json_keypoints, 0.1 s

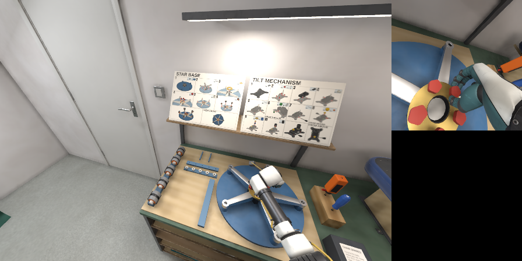R 429 -514 111, 0 1 -100, 41 -91 0, 20, tips 15 29 124, 24 63 125, 6 64 125, -10 40 64, -21 39 58. Base. Head -13 35. Camera 78 -25 817, 80 -18 -58, -22 -98 0
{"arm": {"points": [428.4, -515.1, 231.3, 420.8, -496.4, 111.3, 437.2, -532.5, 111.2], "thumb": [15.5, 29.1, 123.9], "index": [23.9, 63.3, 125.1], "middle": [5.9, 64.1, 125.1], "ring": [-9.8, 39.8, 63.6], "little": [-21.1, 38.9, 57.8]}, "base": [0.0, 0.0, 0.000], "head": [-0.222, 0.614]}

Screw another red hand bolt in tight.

{"arm": {"points": [429.3, -515.8, 231.6, 425.3, -503.4, 111.7, 433.5, -526.6, 111.5], "thumb": [18.2, 57.1, 113.2], "index": [21.8, 49.5, 120.5], "middle": [5.5, 50.3, 119.3], "ring": [-9.8, 39.8, 60.7], "little": [-20.0, 38.9, 56.1]}, "base": [-0.1, 0.1, 0.000]}
